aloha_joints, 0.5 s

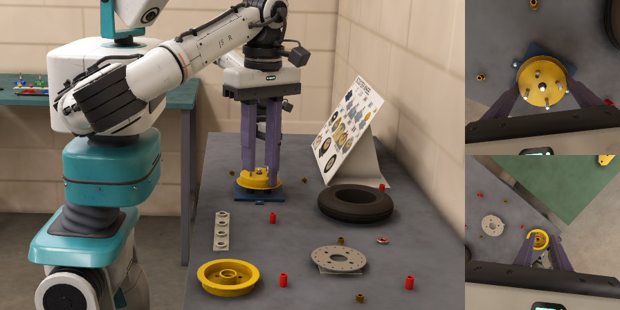R joints 124 65 -94 106 111 -111 99, 386 -334 1151, 1 0 -100, -82 -57 0, 34. L joints 106 67 -120 121 -92 74 -87, 376 302 902, 0 0 -100, 65 -76 0, 107. Torso joints 390. Base. Camera 401 -1363 1486, -6 95 -30, 100 7 2
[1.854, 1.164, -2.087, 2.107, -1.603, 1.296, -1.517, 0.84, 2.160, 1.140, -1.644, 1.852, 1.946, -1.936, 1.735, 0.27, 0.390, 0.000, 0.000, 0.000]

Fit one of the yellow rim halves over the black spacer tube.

[1.817, 1.152, -2.098, 2.097, -1.636, 1.263, -1.508, 0.97, 2.160, 1.139, -1.644, 1.851, 1.946, -1.936, 1.734, 0.27, 0.390, 0.000, 0.000, 0.000]
